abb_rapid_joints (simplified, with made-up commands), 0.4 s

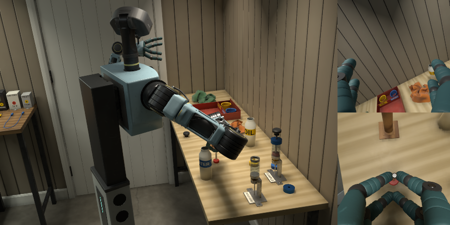R joints 46 47 -79 119 43 -55 111, 413 -49 96, 31 41 -86, 80 -60 0, 2, tips 18 -8 131, 19 10 132, -19 4 131, -19 -7 131. L joints -15 37 72 133 108 -73 43, 369 389 515, 88 -47 -7, -46 -78 -43, 112, tips 19 66 131, 19 -66 131, -19 -66 131, -19 66 131. Torso joints 781. Base. Camera -435 -1293 902, 41 83 -38, 88 -47 -8
T_ROB_R: MoveAbsJ [45.9,47.1,-79.2,119.1,42.5,-55.3,111.4], v10, fine, tool0;
T_ROB_R: g_MoveTo 2.3;
T_ROB_R: Set_thumb [18.0,-8.2,131.0];
T_ROB_R: Set_index [18.6,10.3,131.8];
T_ROB_R: Set_middle [-18.6,4.2,130.8];
T_ROB_R: Set_ring [-18.6,-6.8,130.6];
T_ROB_L: MoveAbsJ [-14.9,37.3,71.8,133.1,108.2,-73.5,43.5], v10, fine, tool0;
T_ROB_L: g_MoveTo 111.7;
T_ROB_L: Set_thumb [18.6,66.1,131.0];
T_ROB_L: Set_index [18.6,-66.1,131.0];
T_ROB_L: Set_middle [-18.6,-66.1,131.0];
T_ROB_L: Set_ring [-18.6,66.2,131.0];
Set_torso [781.3];
Set_base [0.0,0.0,0.0];

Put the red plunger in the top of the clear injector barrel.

T_ROB_R: MoveAbsJ [48.6,49.9,-75.9,125.3,46.2,-60.9,114.1], v80, fine, tool0;
T_ROB_R: g_MoveTo 0.0;
T_ROB_R: Set_thumb [19.0,2.8,126.0];
T_ROB_R: Set_index [18.6,-8.3,122.9];
T_ROB_R: Set_middle [-18.6,-11.1,122.7];
T_ROB_R: Set_ring [-18.6,7.4,123.5];
